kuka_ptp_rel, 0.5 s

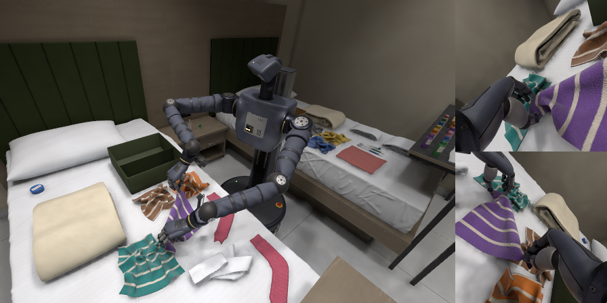R joints 89 38 -106 109 46 -73 88, 558 -140 678, -1 -4 -100, 99 -11 0, 0, tips 15 42 125, 22 51 126, 5 50 127, -12 47 122, -28 49 109. L joints 66 12 -69 45 78 -35 -21, 745 23 634, 18 -16 -97, -72 66 -24, 32, tips 15 -23 124, 21 -70 125, 4 -71 125, -13 -71 121, -27 -73 109. Torso joints 466. Base. Camera 1055 478 1437, -68 -47 -56, -60 79 7

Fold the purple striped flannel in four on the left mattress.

R: PTP_REL {A1 0.88, A2 -0.03, A3 -1.20, A4 0.29, A5 -0.51, A6 1.77, A7 -6.52}
L: PTP_REL {A1 0.86, A2 1.97, A3 -0.85, A4 4.04, A5 -2.40, A6 -1.59, A7 5.02}
